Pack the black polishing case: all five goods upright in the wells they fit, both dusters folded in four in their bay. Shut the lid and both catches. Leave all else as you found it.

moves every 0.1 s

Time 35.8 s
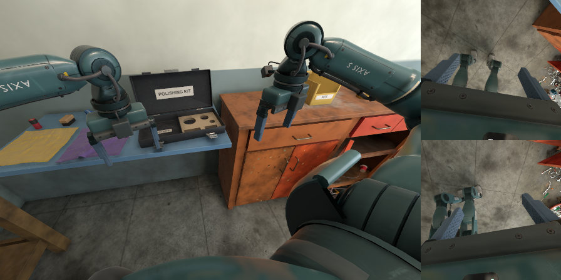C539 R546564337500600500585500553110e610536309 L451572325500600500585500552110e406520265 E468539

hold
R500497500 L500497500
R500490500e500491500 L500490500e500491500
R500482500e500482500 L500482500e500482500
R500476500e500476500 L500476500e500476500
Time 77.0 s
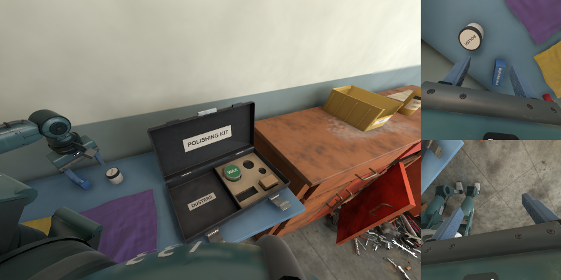C542 R602564273500600500600500491110e634532209 L391611335490599506447500415073e372544262 E520541

L449503501501492502500e499503486
L459505500501493502500e500504492
L473508499501495501500e500501496
L487508500501497501500
L495504500
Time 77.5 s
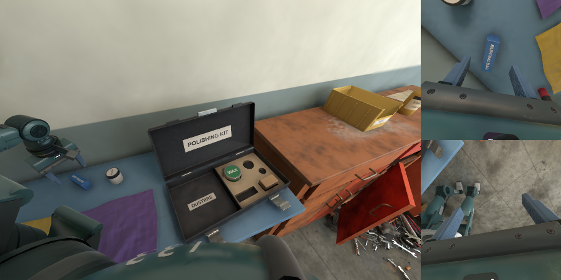C542 R602564273500600500600500491110e634532209 L375615335488599506455500411073e372545258 E520541

hold
L500500500
hold
L500505501500500500476
L498513502
L496522504500499500500
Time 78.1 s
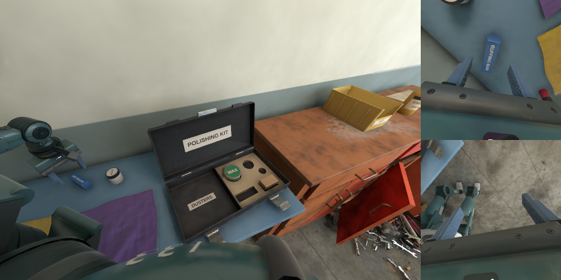C542 R602564273500600500600500491110e634532209 L375617335487599506455500411062e372545260 E520541

L495528504
L496528503
L497523502
L498515501
hold
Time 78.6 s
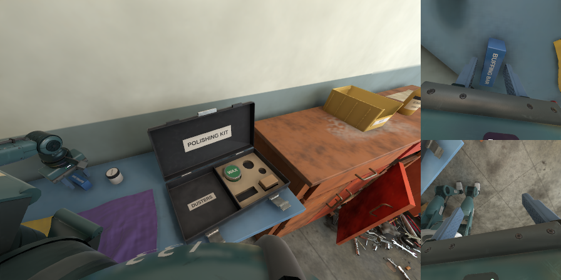C542 R602564273500600500600500491110e634532209 L373630337487599506456500410049e373544265 E520541

L500501500
hold
hold
L500500500500500500471
hold
hold
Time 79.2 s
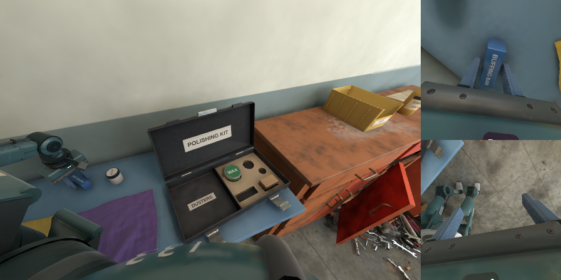C542 R602564273500600500600500491110e634532209 L373630336487599506456500410035e373544265 E520541

hold
hold
hold
L501496500500499500500
L503488499e499503492
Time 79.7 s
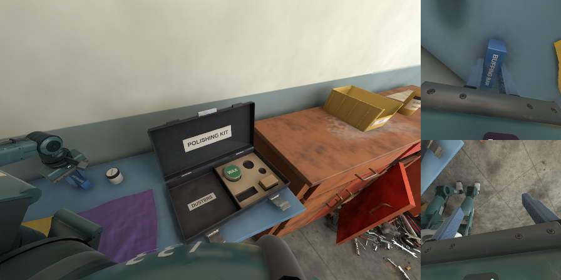C542 R602564273500600500600500491110e634532209 L373629336487599506457500410027e373544265 E520541

L513481495500497500500e499504489
L528480488500494499500e499502487
L540483484500492500500e499498489
L546487482499491500500e499500493
L549489482499491500500e500501500
